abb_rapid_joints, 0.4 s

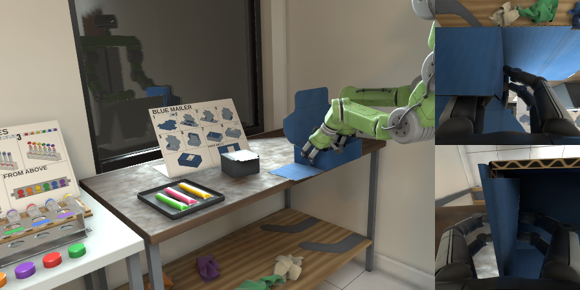R joints 1 3 49 36 31 -101 -58, 564 -211 6, 7 0 -100, 4 100 0, 29, tips 19 -21 130, 18 25 131, -18 23 130, -18 -21 130. L joints -23 -11 35 74 10 -77 -47, 566 39 36, 55 -4 -83, 8 100 1, 0, tips 18 -3 141, 18 -16 147, -18 -6 143, -18 8 144. Torso joints 721. Base. Camera -193 1085 426, 77 -59 -24, -62 -78 -7
T_ROB_R: MoveAbsJ [1.5,2.5,49.2,36.5,31.4,-101.5,-57.8], vmax, fine, tool0;
T_ROB_R: g_MoveTo 29.4;
T_ROB_R: Set_thumb [18.5,-20.7,130.2];
T_ROB_R: Set_index [18.4,24.7,131.0];
T_ROB_R: Set_middle [-18.4,23.0,130.4];
T_ROB_R: Set_ring [-18.4,-21.5,130.1];
T_ROB_L: MoveAbsJ [-23.3,-10.9,34.7,73.6,10.2,-77.5,-47.4], vmax, fine, tool0;
T_ROB_L: g_MoveTo 0.0;
T_ROB_L: Set_thumb [17.9,-2.5,141.2];
T_ROB_L: Set_index [18.4,-16.1,147.2];
T_ROB_L: Set_middle [-18.4,-6.0,143.4];
T_ROB_L: Set_ring [-18.4,7.6,143.9];
Set_torso [720.7];
Set_base [0.0,0.0,0.0];

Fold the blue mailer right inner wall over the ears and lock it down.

T_ROB_R: MoveAbsJ [1.2,2.5,50.1,36.4,31.8,-102.5,-57.0], vmax, fine, tool0;
T_ROB_R: g_MoveTo 26.1;
T_ROB_R: Set_thumb [18.5,-20.5,130.5];
T_ROB_R: Set_index [18.4,21.7,131.0];
T_ROB_R: Set_middle [-18.4,20.0,130.4];
T_ROB_R: Set_ring [-18.4,-20.8,130.1];
T_ROB_L: MoveAbsJ [-23.4,-10.9,34.7,73.5,9.9,-77.3,-47.3], vmax, fine, tool0;
T_ROB_L: Set_thumb [18.1,-13.1,134.4];
T_ROB_L: Set_index [18.4,-0.7,141.5];
T_ROB_L: Set_middle [-18.4,9.7,135.2];
T_ROB_L: Set_ring [-18.4,-8.4,136.3];
Set_base [0.1,-0.1,0.0];
